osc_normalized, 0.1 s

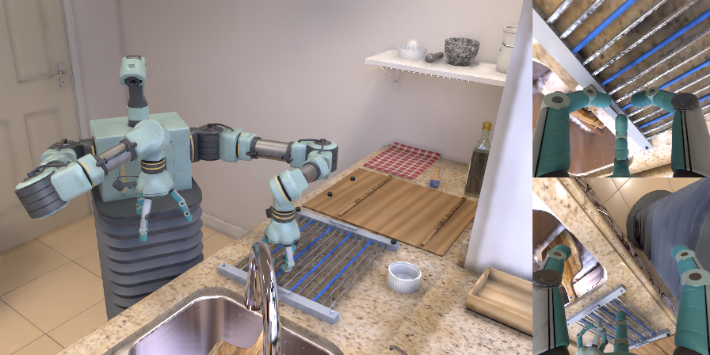R 334 -21 446, 0 0 -100, -80 60 0, 142, tips 0 -82 147, 71 41 147, -71 41 147. L 469 281 320, -2 0 -100, -47 88 1, 30, tips 0 23 133, 20 -12 132, -20 -11 132. Base. Camera 1530 -233 1128, -83 36 -42, 39 92 2

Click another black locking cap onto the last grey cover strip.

[0.002, -0.005, 0.005, 0.000, 0.000, 0.000, -1.00, 0.000, 0.000, 0.000, 0.000, 0.000, 0.000, 0.000, 0.000, 0.000, -0.100, 0.111, -0.002, -0.002, -0.003, -0.053, 0.58, 0.000, 0.000, 0.000, 0.000, 0.000, 0.000, 0.000, 0.000, 0.000, 0.000, 0.000, 0.000]
